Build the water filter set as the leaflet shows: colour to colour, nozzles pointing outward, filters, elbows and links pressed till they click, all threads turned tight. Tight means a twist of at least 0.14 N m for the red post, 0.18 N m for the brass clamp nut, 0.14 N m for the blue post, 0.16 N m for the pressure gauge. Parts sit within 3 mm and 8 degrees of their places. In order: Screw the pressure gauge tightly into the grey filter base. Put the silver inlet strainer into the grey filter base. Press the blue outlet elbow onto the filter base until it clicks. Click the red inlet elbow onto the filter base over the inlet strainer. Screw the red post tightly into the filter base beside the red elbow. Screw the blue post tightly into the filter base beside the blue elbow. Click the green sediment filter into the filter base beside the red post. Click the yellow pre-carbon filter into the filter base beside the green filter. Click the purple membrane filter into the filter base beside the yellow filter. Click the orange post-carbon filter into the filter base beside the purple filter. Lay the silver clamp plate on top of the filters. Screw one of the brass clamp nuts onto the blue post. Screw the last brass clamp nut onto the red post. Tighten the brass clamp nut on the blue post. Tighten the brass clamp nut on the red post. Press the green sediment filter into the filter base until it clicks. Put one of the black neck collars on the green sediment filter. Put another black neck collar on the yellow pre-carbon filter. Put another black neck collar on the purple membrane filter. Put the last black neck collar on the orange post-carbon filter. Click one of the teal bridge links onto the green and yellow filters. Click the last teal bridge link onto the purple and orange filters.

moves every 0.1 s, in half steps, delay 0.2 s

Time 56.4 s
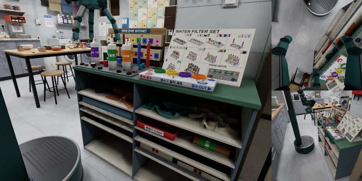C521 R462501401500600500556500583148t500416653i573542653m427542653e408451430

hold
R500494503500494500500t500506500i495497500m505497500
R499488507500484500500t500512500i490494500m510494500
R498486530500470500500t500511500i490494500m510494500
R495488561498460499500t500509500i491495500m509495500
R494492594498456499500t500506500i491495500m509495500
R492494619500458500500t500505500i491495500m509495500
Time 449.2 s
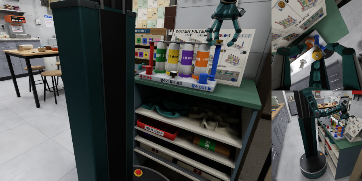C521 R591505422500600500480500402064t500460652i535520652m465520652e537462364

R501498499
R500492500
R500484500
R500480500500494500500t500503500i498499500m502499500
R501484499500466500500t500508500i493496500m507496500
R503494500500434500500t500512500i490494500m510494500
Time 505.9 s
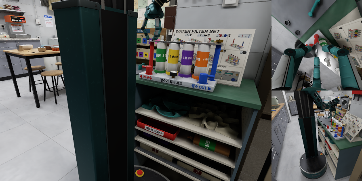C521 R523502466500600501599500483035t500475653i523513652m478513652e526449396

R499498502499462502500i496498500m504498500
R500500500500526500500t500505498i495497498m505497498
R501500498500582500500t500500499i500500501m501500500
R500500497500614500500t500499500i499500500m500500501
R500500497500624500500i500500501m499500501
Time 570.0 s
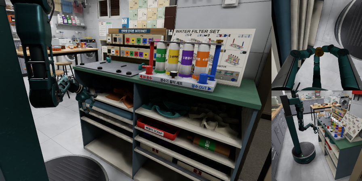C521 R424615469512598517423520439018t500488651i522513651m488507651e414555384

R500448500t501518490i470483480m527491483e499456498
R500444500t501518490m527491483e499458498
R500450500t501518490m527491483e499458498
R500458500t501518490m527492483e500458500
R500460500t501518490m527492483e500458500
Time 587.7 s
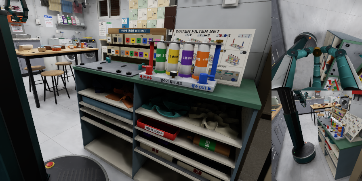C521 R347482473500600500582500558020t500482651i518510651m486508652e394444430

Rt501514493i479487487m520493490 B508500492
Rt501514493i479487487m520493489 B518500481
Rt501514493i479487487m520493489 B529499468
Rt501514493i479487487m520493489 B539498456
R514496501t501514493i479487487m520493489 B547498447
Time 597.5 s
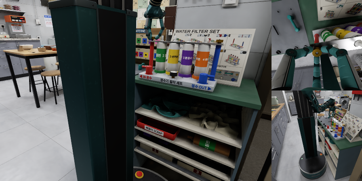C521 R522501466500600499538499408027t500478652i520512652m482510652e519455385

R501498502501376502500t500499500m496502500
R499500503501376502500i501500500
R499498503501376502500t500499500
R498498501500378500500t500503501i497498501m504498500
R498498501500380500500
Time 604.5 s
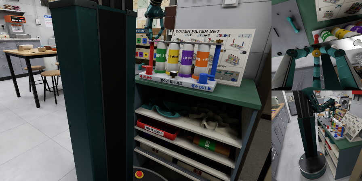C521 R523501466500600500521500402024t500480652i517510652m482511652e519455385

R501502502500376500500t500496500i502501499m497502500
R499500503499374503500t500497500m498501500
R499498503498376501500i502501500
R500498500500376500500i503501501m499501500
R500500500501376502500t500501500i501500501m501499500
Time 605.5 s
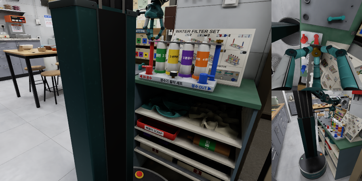C521 R523501466500600500577500564027t500478652i519511652m482511652e526431412

R501500497t500514493i481489489m519489489
Rt500512494i485491491m516491491
Rt500513494i483490490m518489490
R500498500500504500500t500516492i480488487m522487486
R500500500500538500500t500512494i483491490m518489489
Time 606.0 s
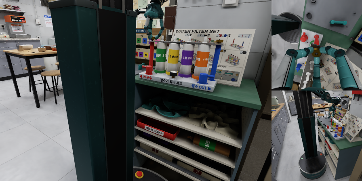C521 R523501466500600500572500569021t500481651i516509651m483510651e526426415

R503500501500584500500t500512494
R502498499502612499500t500513494m519489489
R502498499500622500500t500515492i480489488m522487487
R501500497500624500500t500518490i478487485m524486484
R499500498500624500500t500519490i476487484m526485483
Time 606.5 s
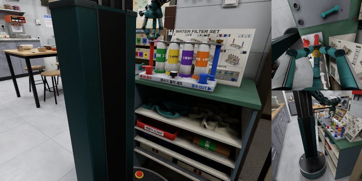C521 R523501466501600500599499516021t500481651i515509651m483510651e527437407

R499498498500624500500m526485482
R499498498502624499500t500517491i478488486m524486484
R499498498502624499500t500508497i490494495m511493495
R497498499502620499500t500499500i500500501m500500501
R497498499502554499500i501500500m499500500
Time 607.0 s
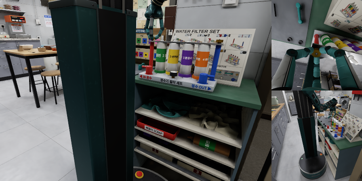C521 R523501466500600499557499418020t500481651i515509651m483510651e523453389

R497500499502458499500t500499499i501501499m499501499
R500502500499396498500t500498499m498501499
R501502502500376500500i500500499
R502500503500376500500t500499500m498501500
R501500502501376502500
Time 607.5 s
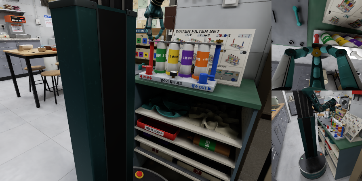C521 R523501466500600499565499424026t500478650i518510651m481511651e522454387

R498498501500376500500
R498498501500376500500t500497502i502501502m498501502
R499498503500380500500t500501502i499499502m502499502
R501500502498384501500i498499501m502499501
R499498498498410501500t500504500m505497500
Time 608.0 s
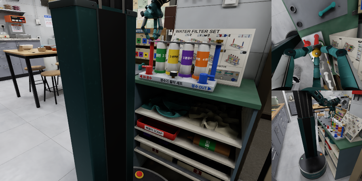C521 R523501466501600500597499525031t500476652i519511652m479512652e527440404

R498498497498454501500t500503499i496498498m504497498
R499500498500514500500t500510495i487493493m513493493
R500500500500570500500t500517491i478488486m522487486
R502500499502606499500t500515493i482490490m519489489
R499500498500620500500
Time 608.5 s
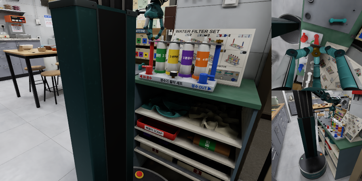C521 R523501467500600500580500559022t500480652i515509651m483510652e526427415

R499500498501624502500t500516492i481489489m521488487
R499500498501624502500t500519490i478487486m523486485
R497498499500624500500t500521489i476486484m526485482
R497498499500624500500
R497498499502624499500t500512494i486492492m515491491
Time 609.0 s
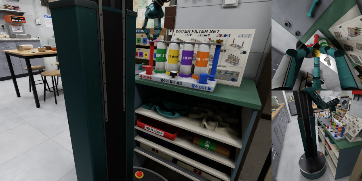C521 R523501466500600500590500457020t500480651i514508651m484509651e526447396

R497498499501624497500t500501500i499499500m501499500
R497498502502578499500t500499500i501500500m499500500
R497500502502486499500t500498500i501501500m499501500
R498502501499410498500i500500499m499501499
R502502503499380498500t500497500i500500499m498501500
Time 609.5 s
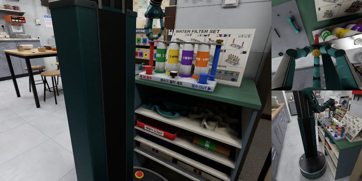C521 R523501466499600500524500403025t500479652i517510652m482510652e519456385

R502500503500376500500t500497500i500500499m497501500
R501500502500376500500t500499500
R500498500498376501500
R500498500498376501500i502501500m499501500
R500498500499378503500t500503501i498499501m503498501
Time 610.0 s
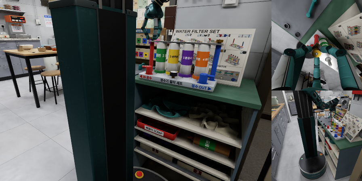C521 R523501466501600500597499474029t500476652i518511651m480512652e525448395

R498500501501382502500m503498501
R498498501500400500500t500504501
R499498498498442501500t500504499i496498499m505497498
R499498498498480501500t500513494i486492492m515491492
Rt500517490i480488487m522487486
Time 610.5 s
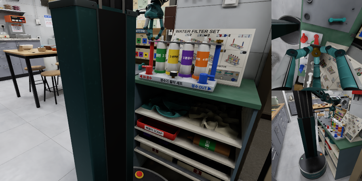C521 R523501466500600500575500567025t500478653i517510652m482511653e526429414

Rt500512494i486492492m515491491
R500498500
Rt500514493i483490490m518490489
Rm519489489
R501496502
hold
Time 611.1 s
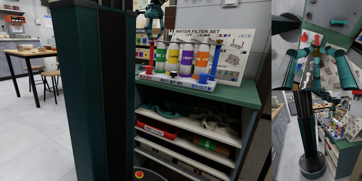C521 R523501466500600500572501569021t500481652i515509651m483510652e526425416

hold
R501496502502540499500
R501496502502582499500
R502496499502606499500t500516492i482490489m521488487
R502498499500618500500t500518491i479488487m523487485
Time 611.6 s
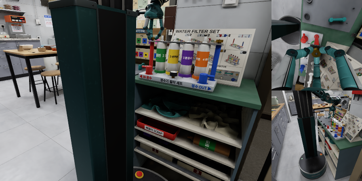C521 R523501466500600500584500554021t500480652i515509651m483510652e526428414

R500496500500624500500t500519490i478488485m525486484
R500496500501624502500t500521489i476486483m527485482
R499496498503624501500
R499496498502624499500t500519490i477487485m526485483
R498496497500624500500t500509496i488494494m513492493
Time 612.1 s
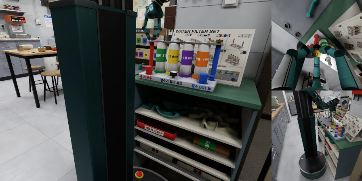C521 R523501467500600499588500453020t500481651i514508651m483510652e525448396

R497496499500622500500t500499500i500500501m501500500
R497496499502562499500t500499500i501500500m499500500
R497498499502466499500t500498500i501501500m499501500
R499502498499400498500t500497500i500500498m499501499
R500502500500378500500t500497500i501501499m497501500
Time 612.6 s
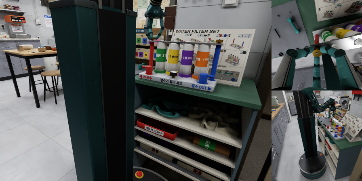C521 R523501466500600500526500404025t500480652i517510652m481511652e519455385

R501500502501376502500
R501500502499376503500i501501499
R500500500500376500500t500499500i502501500
R500500500500376500500t500499501i502501501
R498500501500378500500t500503501i499499502m504498500
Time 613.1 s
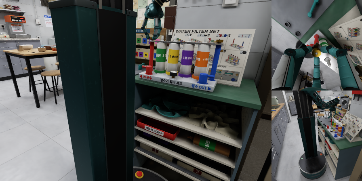C521 R523501466500600500598500479030t500476652i519511651m479512652e526447396

R498498501498384501500
R497498499498408501500t500505500i497498500m504498500
R499498498498450501500t500505498i494496497m506497497
R499500498500506500500t500513494i484491491m516491491
R500500500502564499500t500517491i479488487m522487486
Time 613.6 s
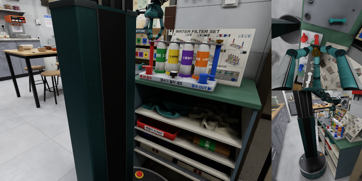C521 R523501466500600500574500567025t500479653i518510652m482511653e526427415

R502500499502604499500t500514493i484491491m518490490
R502498499500620500500t500515492i484491490m519489489
R499498498500624500500t500518491i481489488m522487486
R499498498500624500500t500520489i478487485m524486484
R499498498501624502500t500521488i477487484m526485482
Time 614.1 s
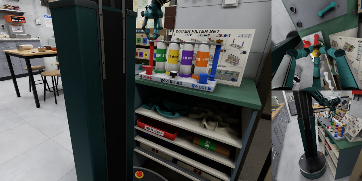C521 R523501466501600500600499502021t500481652i515509651m483510651e527440404

R497498499501624502500m525485483
R497498499502624499500t500513494i485492492m516490491
R497498499501624497500t500502499i497499499m503498499
R497496502502586499500t500499500i501500500m499500500
R497498502502496499500t500499500i501501500m499501500
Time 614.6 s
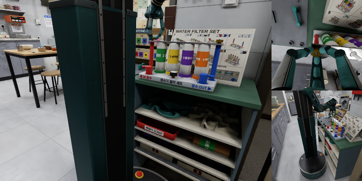C521 R523501466500600499546500411021t500481651i515509651m483510651e522454388

R498500501499416498500t500498500i501500499m499501499
R501502502499380498500t500497500i500500499m498501500
R501500502498374501500t500497500i501500499
R501500502499376503500
R501498502501376502500
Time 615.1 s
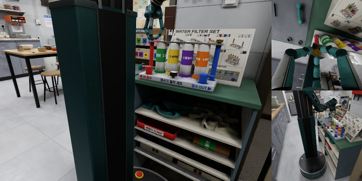C521 R523501466501600500575499433028t500477652i518511651m481511651e522453389

R500500500500376500500t500499500i502501501m499501500
R500498500500378500500t500503501i500500502m502499501
R498498501498382501500i499499502
R498498501498396501500t500504501i497498501m503498501
R499498498498438501500t500503499i497498499m503498499
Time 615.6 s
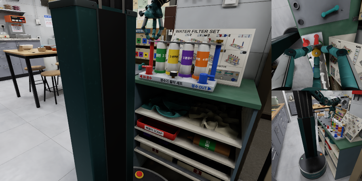C521 R523501466500600500593500537029t500477652i520512652m480511652e527437407

R498500497500476500500t500511495i487493493m513492493
Rt500518490i479488487m523487486
Rt500513494i485492492m518490490
R501498502500512500500t500514493i483490490m519489489
R501498502500552500500m519489489
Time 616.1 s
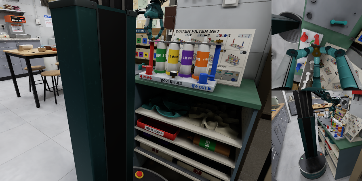C521 R523501466500600500572500570021t500481651i516509651m483510652e525426416

R501500502500590500500
R501498502502612499500t500517492i481489488m522487486
R501498502502622499500t500519490i478487486m525486484
R500498500501624502500t500521488i475486483m527484481
R500498500501624502500t500521489
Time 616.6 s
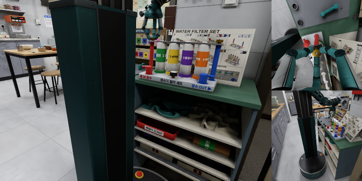C521 R523501466501600499599499512021t500481652i515509651m483510652e527438406

R500498500502624499500
R500498500502624499500t500517492i480489488m522487486
R500498500502624499500t500506497i492495496m509495496
R500498500501612502500t500499500i500500501m499500500
R498498501501534502500t500499500i501500500
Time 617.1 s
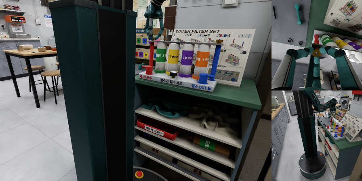C521 R523501466500600499554499416021t500481651i516509651m483510652e522453389

R498500501500442500500t500499500i501501500m499501500
R500502500499390498500t500498500i501501499m499501500
R500502500500376500500t500497500i502501499m498501500
R500500500501374502500
R501498502501376502500i502501500m498501500
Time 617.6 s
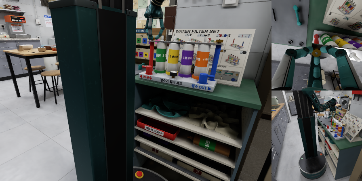C521 R523501466501600499568499426027t500478652i518511652m481511652e522453388

R498498501498376501500t500498500i502501501m498501500
R498500501498376501500t500500501i501500501m502499500
R498500501500380500500t500503501i498499501m504498500
R500498500500386500500
R499498498498420501500t500504500i497498500m503498500
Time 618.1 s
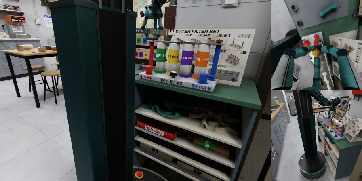C521 R523501466500600500596500529031t500476652i521512652m480512652e527439405

Rt500506498i494496497m507496497
R500500500500524500500t500514493i484491491m517490490
R500500500502576499500t500515492i482490489m520489488
R502500499500606500500i485491491m518489489
R502500499501618502500t500515493i483491491m520488488
